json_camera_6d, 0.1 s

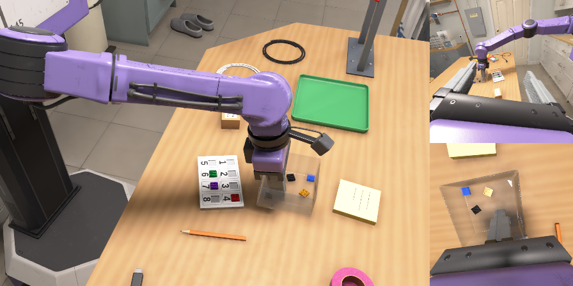R 116 84 763, 19 73 65, -25 68 -69, 0. L 21 -400 870, -19 74 -64, -93 7 36, 94. Camera 1482, 2 -70 -71
{"right": {"position": [0.116, 0.084, 0.763], "rotation": [0.948, 0.033, -0.316, -0.253, 0.682, -0.687], "gripper": 0.000}, "left": {"position": [0.021, -0.400, 0.870], "rotation": [-0.309, -0.667, -0.678, -0.932, 0.071, 0.355], "gripper": 0.094}}

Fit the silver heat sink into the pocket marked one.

{"right": {"position": [0.119, 0.084, 0.769], "rotation": [0.943, 0.015, -0.334, -0.253, 0.683, -0.685], "gripper": 0.000}, "left": {"position": [0.022, -0.399, 0.869], "rotation": [-0.308, -0.666, -0.679, -0.932, 0.069, 0.355], "gripper": 0.094}}
